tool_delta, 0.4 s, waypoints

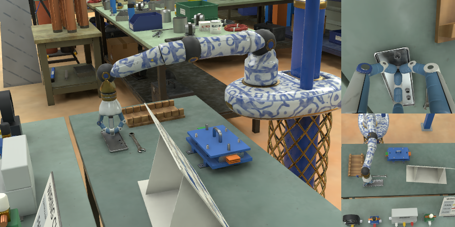R -264 696 1538, -1 100 0, 93 1 -37, 8, tips 0 -12 132, 10 6 132, -10 6 132. Base. Camera 703, -2 37 93, 100 5 0

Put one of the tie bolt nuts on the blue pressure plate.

R499510460500500489492t500502498i496497497m504498497
